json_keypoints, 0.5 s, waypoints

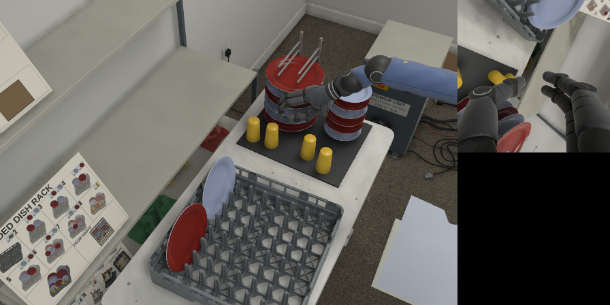R 953 -421 1023, 58 48 -66, 41 53 74, 32, tips 0 -28 176, 15 26 178, -15 26 178. Base. Camera 168 545 2219, 50 -43 -75, -67 -74 -1
{"arm": {"points": [883.1, -477.7, 1101.8, 942.2, -434.4, 1003.4, 963.3, -406.9, 1041.7], "thumb": [0.0, -27.9, 176.4], "index": [15.2, 26.2, 177.6], "middle": [-15.2, 26.2, 177.9]}, "base": [0.0, 0.0, 0.000]}

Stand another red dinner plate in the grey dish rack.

{"arm": {"points": [867.8, -556.1, 1081.5, 953.2, -541.7, 994.5, 980.2, -532.8, 1038.0], "thumb": [0.0, -28.1, 176.4], "index": [15.2, 26.7, 177.5], "middle": [-15.2, 26.3, 177.9]}}
